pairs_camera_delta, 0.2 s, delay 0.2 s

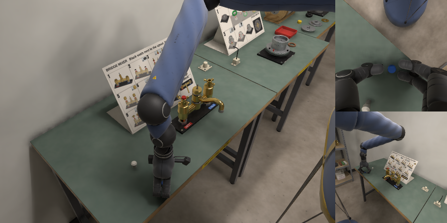R -12 259 948, 0 73 68, -12 68 -73, 32, tips 0 -28 159, 15 26 160, -15 26 160. Camera 844, 0 -73 -69

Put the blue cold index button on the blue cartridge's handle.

position x=+0 y=+0 z=+0 rotation rx=+0.0 ry=-0.1 rz=+0.1 grip=-10 thumb thumb_x=+0 thumb_y=+6 thumb_z=+0 index index_x=+0 index_y=-5 index_z=+0 middle middle_x=+0 middle_y=-5 middle_z=+0
